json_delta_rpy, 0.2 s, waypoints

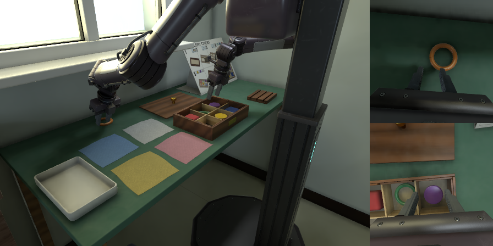R 305 -160 87, 26 -2 -97, -7 -100 0, 58. L 591 257 37, 43 -4 -90, -8 -100 0, 36. Base. Camera -225 786 482, 53 -72 -45, -81 -59 0

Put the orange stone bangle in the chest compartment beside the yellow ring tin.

{"right": {"position": {"x": 62.4, "y": 19.0, "z": 8.6}, "rotation": {"roll": -0.1, "pitch": 0.1, "yaw": 0.4}}, "left": {"position": {"x": 30.1, "y": -2.3, "z": -9.3}}, "base": {"forward": 0.1, "left": 0.0, "turn_left": 0.0}}
